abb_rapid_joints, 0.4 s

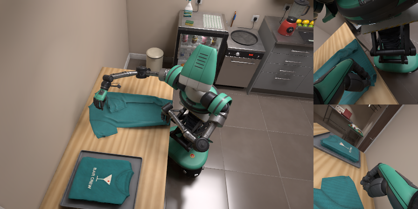R joints 65 67 -29 81 93 -59 -24, 645 -412 173, 28 15 -95, 86 40 32, 0, tips 14 48 121, 23 51 126, 3 48 124, -13 51 122, -28 53 110. L joints 78 15 -67 116 90 -99 -45, 313 -51 74, 20 16 -97, 77 59 25, 0, tips 15 -40 125, 21 -54 127, 5 -53 125, -13 -48 122, -27 -49 109. Torso joints 152. Base. Camera 1094 540 1364, -49 -45 -75, -72 70 5
T_ROB_R: MoveAbsJ [64.9,66.9,-28.8,81.3,92.7,-59.3,-24.0], vmax, fine, tool0;
T_ROB_R: g_MoveTo 0.0;
T_ROB_R: Set_thumb [13.6,47.8,120.9];
T_ROB_R: Set_index [22.9,50.7,125.6];
T_ROB_R: Set_middle [3.0,47.7,124.2];
T_ROB_R: Set_ring [-12.7,51.1,121.8];
T_ROB_R: Set_little [-28.0,52.8,109.7];
T_ROB_L: MoveAbsJ [78.2,15.1,-66.7,116.1,90.1,-99.4,-45.0], vmax, fine, tool0;
T_ROB_L: g_MoveTo 0.0;
T_ROB_L: Set_thumb [15.3,-40.1,125.1];
T_ROB_L: Set_index [21.2,-53.8,126.6];
T_ROB_L: Set_middle [4.8,-52.8,125.4];
T_ROB_L: Set_ring [-12.6,-47.6,121.9];
T_ROB_L: Set_little [-27.5,-49.0,109.3];
Set_torso [152.1];
Set_base [0.0,0.0,0.0];

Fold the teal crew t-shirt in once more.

T_ROB_R: MoveAbsJ [55.4,77.7,-24.1,85.7,107.0,-53.2,-30.5], vmax, fine, tool0;
T_ROB_R: Set_thumb [12.6,45.0,120.9];
T_ROB_R: Set_index [23.9,51.2,125.6];
T_ROB_R: Set_middle [2.2,51.4,126.1];
T_ROB_R: Set_ring [-12.7,51.2,121.8];
T_ROB_R: Set_little [-28.0,52.9,109.7];
T_ROB_L: MoveAbsJ [82.8,12.7,-70.3,116.9,90.4,-98.5,-40.5], vmax, fine, tool0;
T_ROB_L: Set_thumb [19.8,-78.9,103.6];
T_ROB_L: Set_index [18.9,-29.0,115.1];
T_ROB_L: Set_middle [4.6,-41.7,119.4];
T_ROB_L: Set_ring [-12.6,-47.3,121.8];
T_ROB_L: Set_little [-27.0,-49.2,109.2];
Set_base [0.0,-0.1,0.0];
